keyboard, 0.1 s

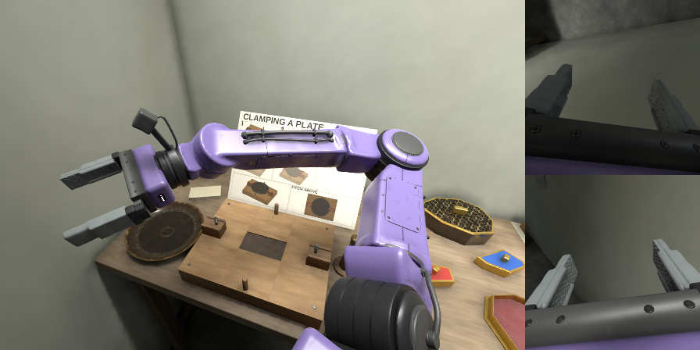R -261 235 239, -87 13 -48, -50 -22 84, 94. L -537 235 -233, 0 100 0, -62 0 -78, 94. Base. Head -52 37. Camera 564, 0 60 80, 100 0 0

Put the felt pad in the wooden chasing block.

R> d4 f13 w18 e1 l3 x3
